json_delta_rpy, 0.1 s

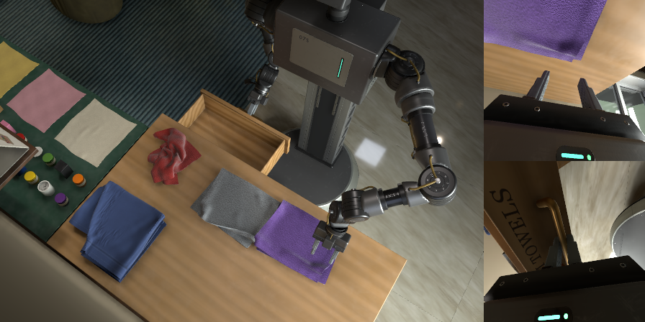R 139 -279 695, 75 -2 -66, -66 1 -75, 12. L 602 316 931, 46 3 -89, -5 100 0, 56. Base. Camera 1091 355 2482, -37 -27 -89, -54 84 -3

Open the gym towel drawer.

{"right": {"position": {"x": -4.0, "y": 0.6, "z": 0.0}, "grip": 0.00}}
